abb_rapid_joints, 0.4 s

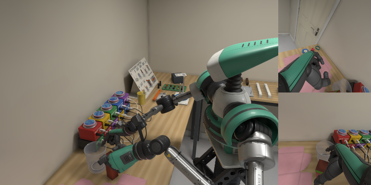R joints 61 15 -65 91 13 -91 115, 588 9 177, 37 34 -86, 69 -72 2, 70, tips 15 -12 123, 15 104 124, 7 43 74, -10 40 66, -21 39 59. L joints 34 64 -16 121 54 -60 107, 545 235 353, 50 -73 -47, -76 -63 18, 15, tips 17 -26 106, 17 -68 107, 6 -44 74, -10 -40 66, -21 -39 60. Torso joints 345. Base. Camera 415 858 895, 1 -90 -43, -100 1 -4
T_ROB_R: MoveAbsJ [61.2,15.0,-65.1,90.7,13.3,-91.3,114.9], vmax, fine, tool0;
T_ROB_R: g_MoveTo 70.4;
T_ROB_R: Set_thumb [15.3,-12.1,122.9];
T_ROB_R: Set_index [15.5,103.6,124.4];
T_ROB_R: Set_middle [6.6,43.1,74.1];
T_ROB_R: Set_ring [-9.9,40.2,66.3];
T_ROB_R: Set_little [-21.0,39.3,59.1];
T_ROB_L: MoveAbsJ [33.5,64.1,-15.6,121.1,53.5,-60.3,107.2], vmax, fine, tool0;
T_ROB_L: g_MoveTo 14.9;
T_ROB_L: Set_thumb [17.5,-26.0,106.2];
T_ROB_L: Set_index [17.4,-68.3,107.4];
T_ROB_L: Set_middle [6.5,-43.6,73.8];
T_ROB_L: Set_ring [-10.3,-40.3,65.9];
T_ROB_L: Set_little [-21.2,-39.5,59.7];
Set_torso [345.4];
Set_base [0.0,0.0,0.0];

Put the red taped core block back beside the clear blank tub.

T_ROB_R: MoveAbsJ [60.6,15.0,-65.4,90.6,12.9,-90.7,115.0], vmax, fine, tool0;
T_ROB_R: g_MoveTo 45.7;
T_ROB_R: Set_thumb [15.3,5.8,124.3];
T_ROB_R: Set_index [15.5,90.4,125.6];
T_ROB_R: Set_middle [6.6,43.1,74.2];
T_ROB_R: Set_ring [-9.9,40.3,65.7];
T_ROB_R: Set_little [-21.4,39.5,58.8];
T_ROB_L: g_MoveTo 14.7;
T_ROB_L: Set_thumb [17.4,-25.9,106.2];
T_ROB_L: Set_index [17.4,-68.3,107.3];
T_ROB_L: Set_middle [6.5,-43.7,73.1];
T_ROB_L: Set_ring [-10.3,-40.3,65.8];
T_ROB_L: Set_little [-20.9,-39.5,59.9];
Set_base [0.0,0.1,0.0];
